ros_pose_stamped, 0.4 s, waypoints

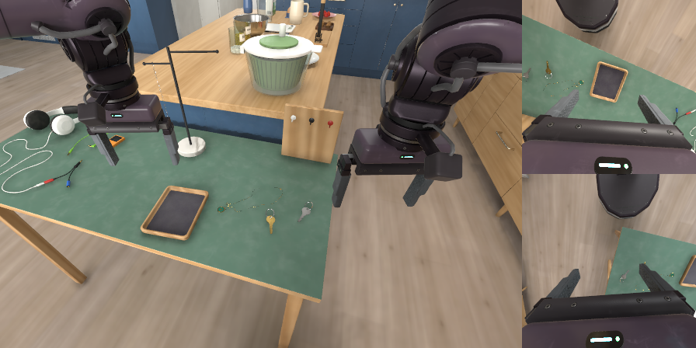R 400 -191 237, 0 0 -100, 0 100 0, 110. L 512 220 235, 0 0 -100, 0 100 0, 110. Base. Camera 138 -1 543, 73 -1 -69, -2 -100 0
right_pose: {position: {x: 0.4000, y: -0.1906, z: 0.2373}, orientation: {x: 0.000, y: -1.000, z: 0.000, w: 0.001}}
right_gripper: {position: 0.1100}
left_pose: {position: {x: 0.5116, y: 0.2202, z: 0.2353}, orientation: {x: 0.000, y: -1.000, z: 0.000, w: 0.001}}
left_gripper: {position: 0.1100}
base: {forward: 0.0000, left: 0.0000, turn_left: 0.000}

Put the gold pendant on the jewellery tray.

right_pose: {position: {x: 0.4005, y: -0.1905, z: 0.2371}, orientation: {x: 0.000, y: -1.000, z: 0.000, w: 0.001}}
left_pose: {position: {x: 0.5240, y: 0.1951, z: 0.2060}, orientation: {x: -0.104, y: -0.995, z: 0.000, w: 0.003}}
left_gripper: {position: 0.0830}
base: {forward: -0.0003, left: 0.0000, turn_left: 0.000}
